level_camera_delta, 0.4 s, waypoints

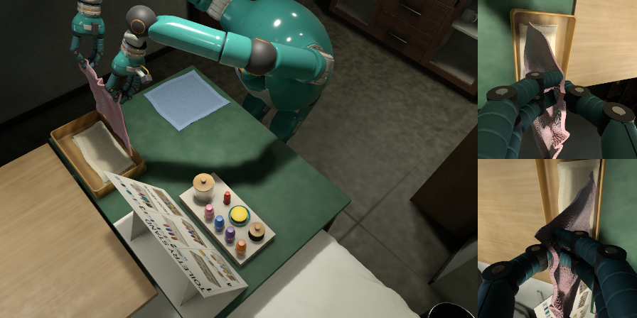R -419 731 859, -21 90 -37, 71 40 57, 0, tips 0 -8 146, 12 3 147, -12 4 148. L -298 730 725, -39 90 -18, -64 -41 -65, 0, tips 0 8 145, 12 -3 146, -12 -3 147. Base. Camera 1057, 4 81 58, 100 -5 0

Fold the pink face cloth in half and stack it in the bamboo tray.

R483503499497501503501t500524487i500482491m500481490 L483503498497500504500t500478488i500516492m500518490 B500500500
